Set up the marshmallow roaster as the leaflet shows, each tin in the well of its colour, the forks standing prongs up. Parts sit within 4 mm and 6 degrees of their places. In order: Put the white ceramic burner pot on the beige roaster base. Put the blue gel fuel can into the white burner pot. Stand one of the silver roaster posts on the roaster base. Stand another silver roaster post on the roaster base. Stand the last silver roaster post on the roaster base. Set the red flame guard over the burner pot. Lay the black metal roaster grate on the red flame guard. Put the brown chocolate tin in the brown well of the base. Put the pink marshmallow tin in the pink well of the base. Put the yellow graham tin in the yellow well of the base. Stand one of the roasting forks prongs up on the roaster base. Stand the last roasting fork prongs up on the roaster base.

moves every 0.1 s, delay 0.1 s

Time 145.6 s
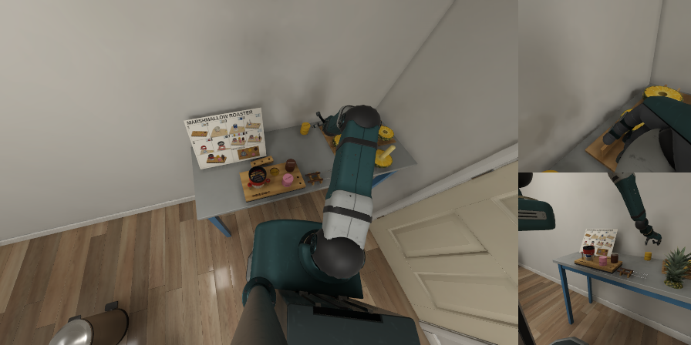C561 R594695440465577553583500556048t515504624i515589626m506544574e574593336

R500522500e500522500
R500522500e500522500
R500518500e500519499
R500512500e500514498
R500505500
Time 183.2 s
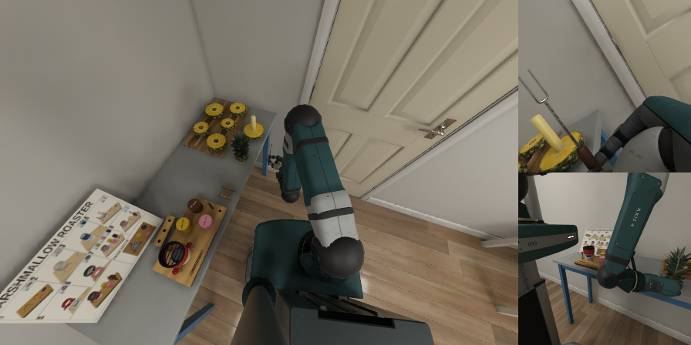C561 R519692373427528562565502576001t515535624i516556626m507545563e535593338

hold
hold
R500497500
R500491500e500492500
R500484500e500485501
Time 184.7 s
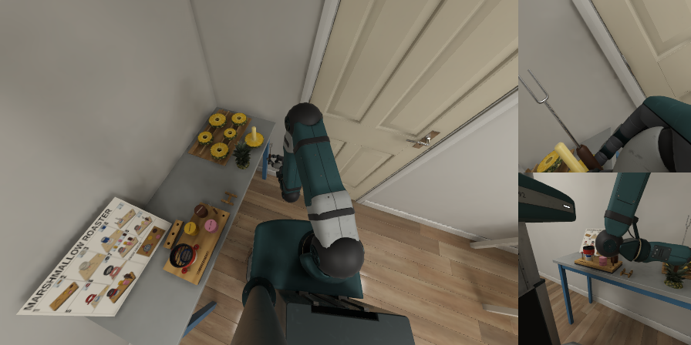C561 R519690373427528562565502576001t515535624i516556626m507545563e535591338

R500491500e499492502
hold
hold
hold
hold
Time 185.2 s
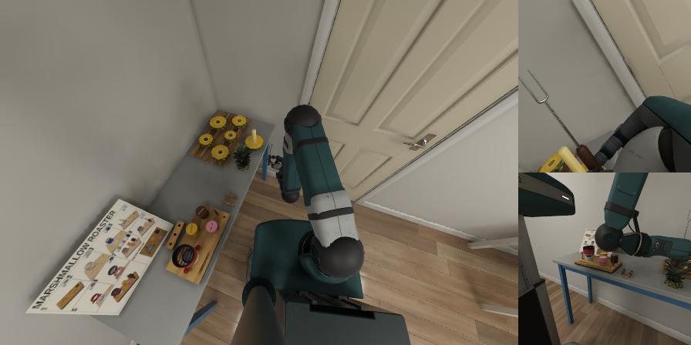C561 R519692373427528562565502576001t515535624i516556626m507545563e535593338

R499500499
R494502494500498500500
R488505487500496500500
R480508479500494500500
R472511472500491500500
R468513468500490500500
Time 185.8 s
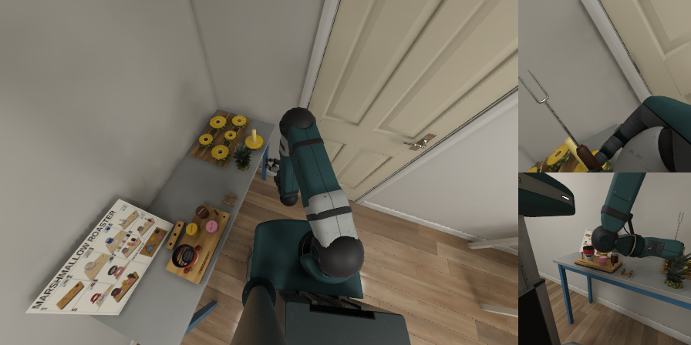C561 R512694366423528557560502580001t515535624i516556626m507545563e528598338

R466514466500489500500
R465514466500488500500
R465514466500487500500
R465514465500487500500
R465514465500487500500
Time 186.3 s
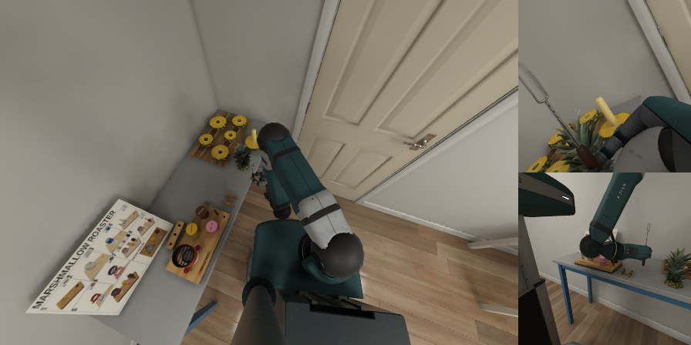C561 R494702347413529539541501591001t516535624i516556626m507545563e510610332

R465514466500486500500
R465514466500486500500
R465514465500486500500
R465513465500486500500
R465514465500486500500
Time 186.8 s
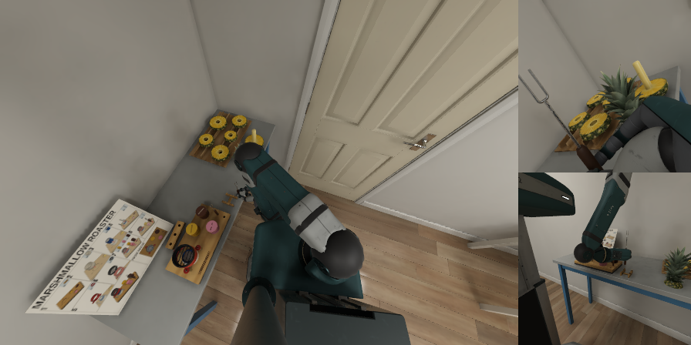C561 R476710328406529516517501599001t516535624i516556626m507545563e492619320

R466514466500486500500
R469513469500487499500t500511497
R473513473500489499500
R482514482500493500500
R490515490499496500500
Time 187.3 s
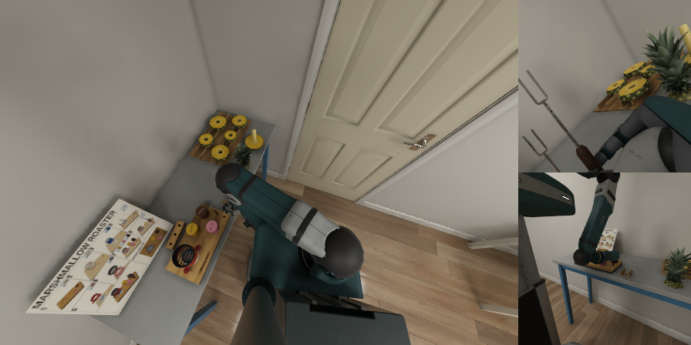C561 R460717311404529495495501600001t515535624i516556626m507545563e482625306

R496510495
hold
hold
hold
R501504501499501500500
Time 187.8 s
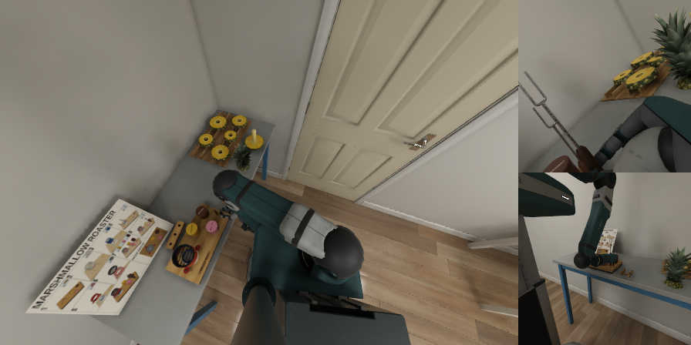C561 R458721309405529492493502600001t515535624i516556626m507545563e481627305

R502507502497501500500
R502508501
R501506500
R500503500
R500501500500500500500
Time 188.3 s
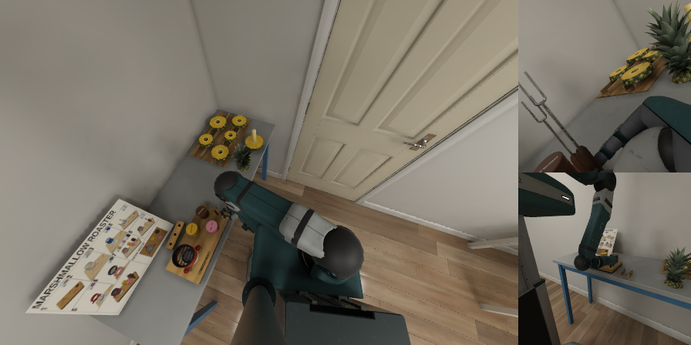C561 R458724310405529493494504600001t515535624i516556626m507545563e481629305

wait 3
R500500500
R500502500
R500503500t502511496i502490496
R500502500
hold
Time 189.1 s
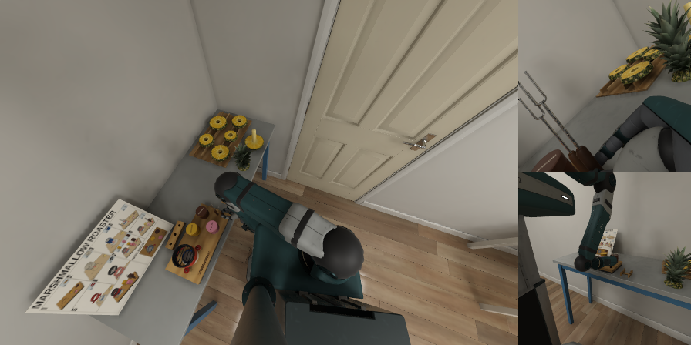C561 R458725310405529493494504600001t515535624i516556626m507545563e482630305

hold
hold
R500501500
R500502500
hold
hold
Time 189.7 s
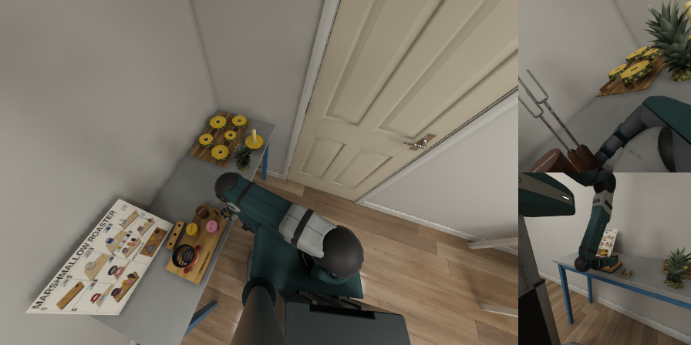C561 R458725310405529493494504600001t515535624i516557626m507545563e482631305

hold
R501503500
R501507500
R500509500500500501500
R500508500
R500505500
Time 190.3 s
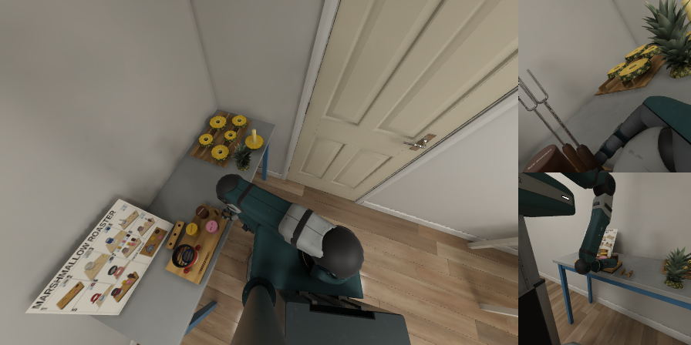C561 R458729310404528493494504600001t515535624i516557626m507545563e482635304

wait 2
Rt501508498i501492498
Rt500503499i500497499
Rt500499500i500501500
Rt500497500i500503500
Rt500495500i500505500
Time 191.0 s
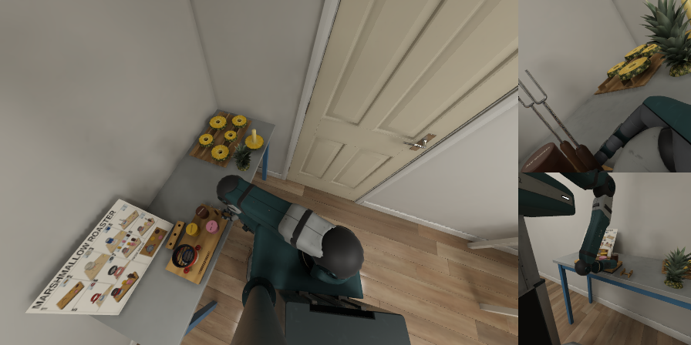C561 R458729310404528493494504600003t516533624i516558626m507545563e482635304

Rt500493500i499508499m500500502
Rt500497500i499506499m500499507
Ri499503500m500499505
R501499500
R506495500500501500500m500499504
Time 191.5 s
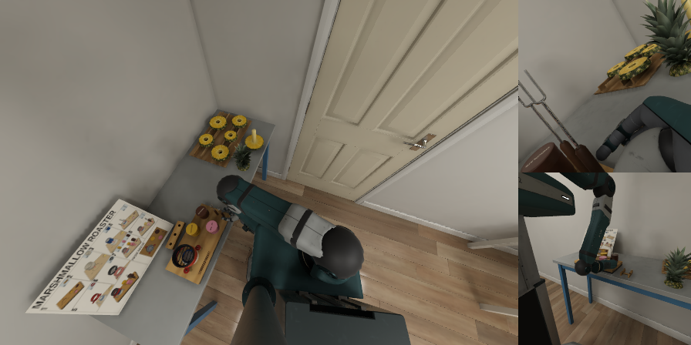C561 R458729310404528493494504600011t515528624i515566625m507543568e482635304

R513491502500503500500
R521487507500505500500
R526484514500508500500m500500502
R527486522500510500500
R525489529500511500500m500501502
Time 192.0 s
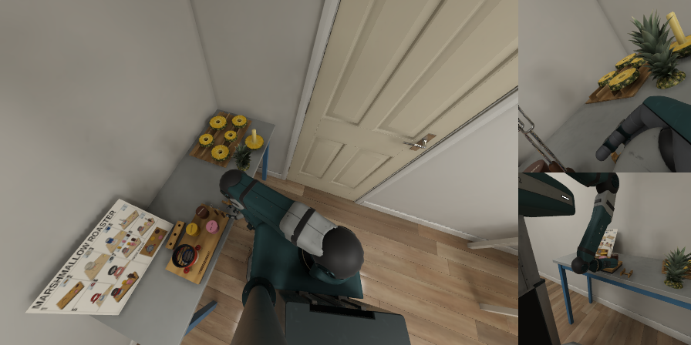C561 R468723315404529502503504600010t516529624i515565626m507542572e487631312

R522491532500511500500
R519493532500510500500
R515496526500508501500
R510497518500506501500
R506499509500503500500
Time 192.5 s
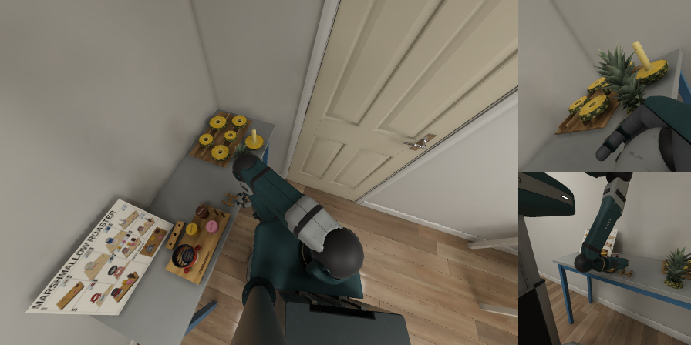C561 R477719330406528518520505598010t516529624i515565626m507543574e496627322

hold
R501500501
hold
hold
hold
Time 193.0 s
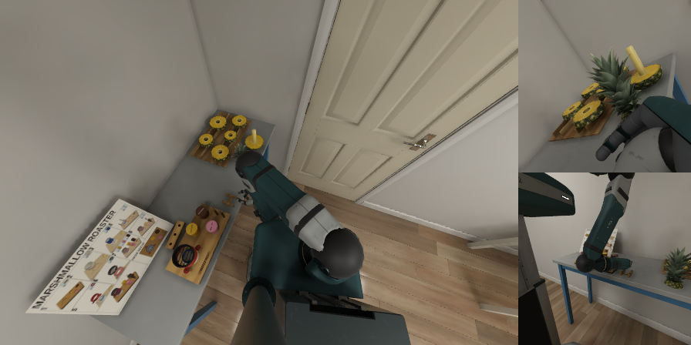C561 R479719332406528520522504597010t516529624i515565626m507543574e497627323

hold
hold
hold
hold
hold
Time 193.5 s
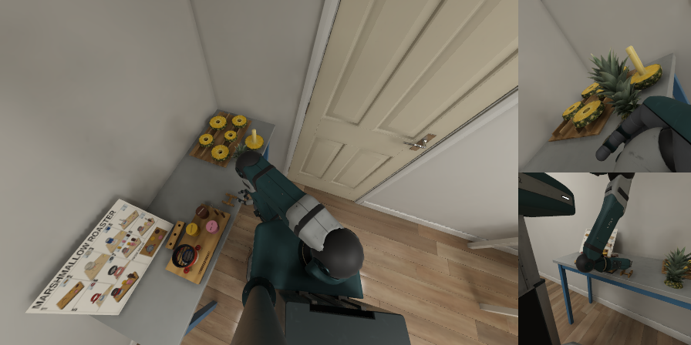C561 R479719332406528520522504597010t516529624i515565626m507543574e497627323

done
